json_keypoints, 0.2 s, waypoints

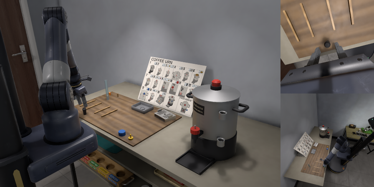R 357 339 861, 17 0 -98, 0 -100 0, 49. Base. Camera -332 -892 1460, 64 67 -38, 71 -70 -6
{"arm": {"points": [336.6, 338.7, 978.8, 357.5, 373.5, 860.7, 357.4, 304.5, 860.5]}, "base": [0.0, 0.0, 0.000]}

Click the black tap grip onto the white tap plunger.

{"arm": {"points": [338.5, 339.4, 961.7, 359.6, 373.8, 843.6, 359.6, 304.8, 843.6]}, "base": [0.0, 0.2, 0.000]}
